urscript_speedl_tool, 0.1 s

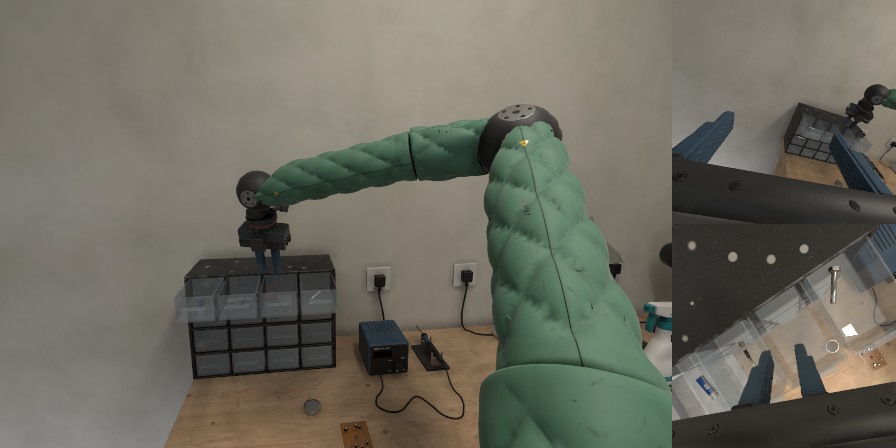R -164 259 795, 3 95 32, 98 4 -21, 26. L -532 100 272, -5 7 100, 99 -11 6, 110. Camera 363, 0 18 98, 100 0 0

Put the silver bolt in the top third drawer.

speedl(in_tool([0.118, 0.179, 0.033, -0.09, 0.02, 0.44]), a=5) # right
rq_move(196) # right
speedl(in_tool([0.000, 0.001, 0.001, 0.00, 0.00, 0.00]), a=5) # left
rq_move(0) # left
